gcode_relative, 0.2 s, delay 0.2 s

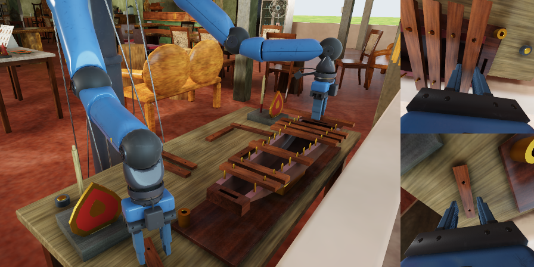R 597 -382 43, 14 -6 -99, 41 91 0, 44. L 671 340 162, 0 0 -100, 2 100 0, 27. Base. Camera 953 -673 503, -58 71 -40, 78 63 1

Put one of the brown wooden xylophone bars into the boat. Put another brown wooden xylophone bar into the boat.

T1 G91 G1 X0.4 Y0.0 Z-7.1 A0.0 B0.0 C0.0 S4.2
T2 G91 G1 X0.2 Y-0.2 Z-11.6 A0.0 B0.0 C0.0 S0.0
